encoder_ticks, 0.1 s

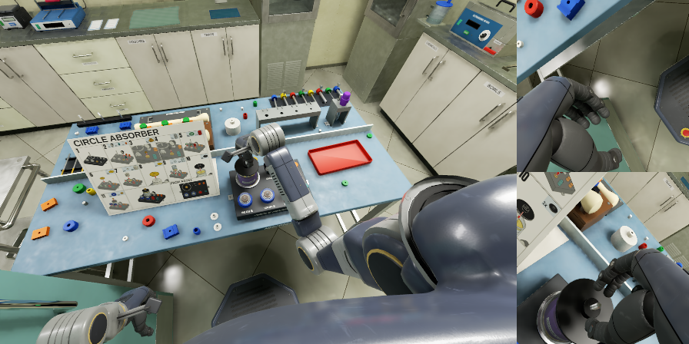R joints -7 19 -5 98 1 -80 2, 521 -115 168, 0 0 -100, 98 17 0, 34, tips 15 22 124, 24 71 126, 6 72 125, -10 40 66, -22 39 59. L joints -26 -51 26 133 19 -76 7, 158 252 93, -47 0 -88, -88 0 47, 40, tips 15 -19 124, 21 -74 125, 4 -74 126, -12 -75 122, -27 -77 109. Torso joints 740. Base. Head -18 56. Camera 99 -21 739, 53 -17 -83, -31 -95 0
1974,2266,1994,3165,2054,1134,2066,34,15,22,124,24,71,126,6,72,125,-10,40,66,-22,39,59,1756,1464,2348,3561,2267,1184,2127,40,15,-19,124,21,-74,125,4,-74,126,-12,-75,122,-27,-77,109,740,0,0,2048,1840,2689

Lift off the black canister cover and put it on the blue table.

1975,2249,1994,3151,2054,1164,2065,34,15,22,124,24,72,126,6,72,125,-10,40,66,-21,39,59,1756,1464,2348,3561,2267,1184,2127,40,15,-19,125,21,-74,126,4,-74,126,-12,-75,122,-27,-77,109,740,0,0,2048,1840,2688
